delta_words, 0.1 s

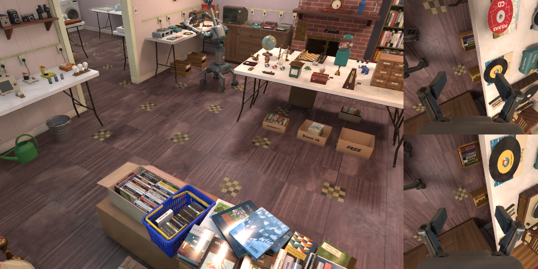R -13 1047 4950, -25 93 26, -65 -36 66, 96. L -171 1050 4797, -25 93 26, -65 -36 67, 96. Base. Camera 1637, 0 56 83, 100 0 0

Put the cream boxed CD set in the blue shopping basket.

R down 1 away 2 tipaway 0 L right 1 away 2 tipaway 0 B507479508
